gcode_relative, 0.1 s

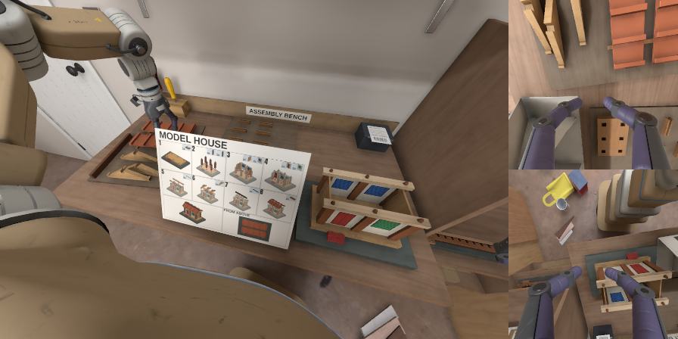R 293 -293 288, -1 0 -100, 1 100 0, 34, tips 0 -25 146, 0 25 147. L 407 518 150, 0 -1 -100, 98 21 0, 31, tips 0 24 146, 0 -24 147. Base. Head 25 50. Camera 90 35 550, 58 27 -77, 42 -91 0

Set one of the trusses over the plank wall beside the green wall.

T1 G91 G1 X-0.2 Y-0.6 Z-0.2 A0.0 B0.0 C0.0 S34.3
T2 G91 G1 X-0.2 Y-0.6 Z0.4
M100 (base) -15.0 10.8 2.7
